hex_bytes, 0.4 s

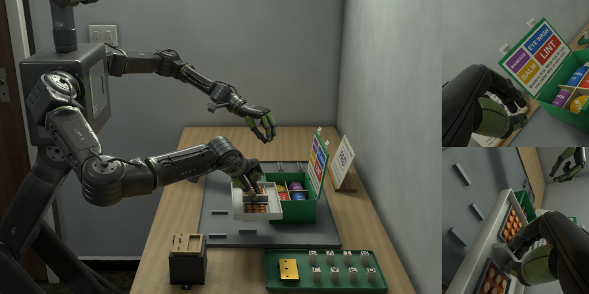R 81 641 1314, 51 86 4, 1 -5 100, 4, tips 15 38 124, 24 56 126, 6 57 124, -10 43 56, -22 42 51. L 142 602 1664, 41 87 -27, -72 50 49, 6, tips 15 -36 125, 24 -57 125, 6 -57 125, -10 -40 66, -22 -39 59. Base. Camera 778, -1 35 94, 100 2 0

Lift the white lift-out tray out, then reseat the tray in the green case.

8D7617768800800800FFF8008008008008008008008008008008008008008008008057FE800800800800F04800800800800800800800800800800800800800800800800800800
